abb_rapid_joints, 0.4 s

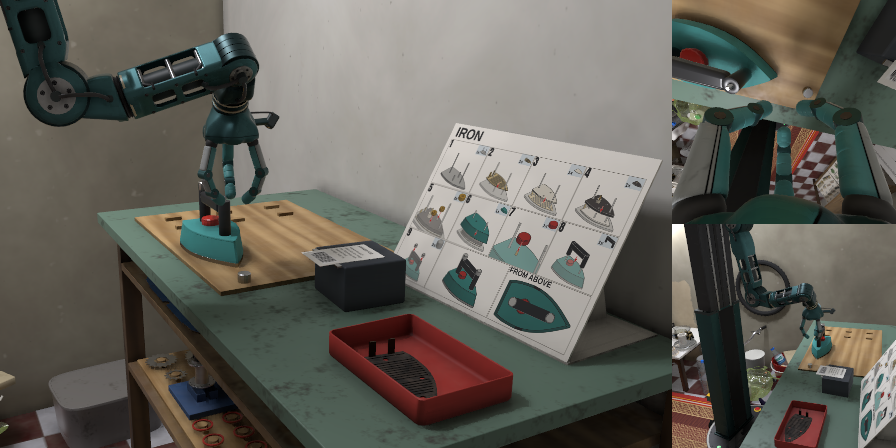R joints 1 5 103 42 -103 102, 404 69 150, 0 1 -100, -2 -100 -1, 34, tips 0 -25 152, 22 13 152, -22 12 152. Torso joints 833. Base. Camera 238 -1181 440, 26 93 -26, 96 -27 1
MoveAbsJ [0.6,4.6,103.4,41.8,-103.3,102.1], vmax, fine, tool0;
g_MoveTo 33.6;
Set_thumb [0.0,-24.7,152.2];
Set_index [22.2,12.8,152.1];
Set_middle [-21.6,12.5,152.2];
Set_torso [832.8];
Set_base [0.0,0.0,0.0];

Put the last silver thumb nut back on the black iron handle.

MoveAbsJ [8.4,9.3,83.7,38.4,-105.9,74.9], vmax, fine, tool0;
Set_thumb [0.0,-24.8,152.2];
Set_index [22.2,13.0,152.1];
Set_middle [-21.4,12.1,152.3];
